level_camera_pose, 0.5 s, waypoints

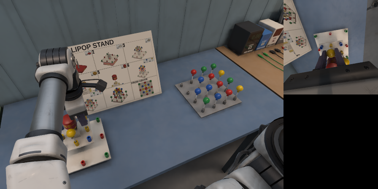R -200 463 346, -1 100 3, 41 4 -91, 27. Base. Camera 636, -1 72 70, 100 2 0
R450616336499600503541504409027 B500500500

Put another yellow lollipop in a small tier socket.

R450616336499600503541504409042
